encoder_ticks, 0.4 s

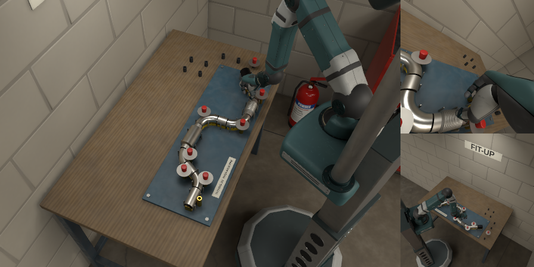R joints 9 51 128 -36 0, 499 -57 986, 0 0 -100, 99 -17 0, 18, tips 15 24 125, 15 70 125, 7 44 74. Torso joints 880. Base. Camera -205 808 2162, 46 -39 -80, -65 -76 0
2155,2629,3508,1634,2052,18,15,24,125,15,70,125,7,44,74,880,0,0,2048

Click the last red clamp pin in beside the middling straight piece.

2261,2673,3308,1786,2044,18,15,24,125,15,70,125,7,44,73,880,0,0,2048
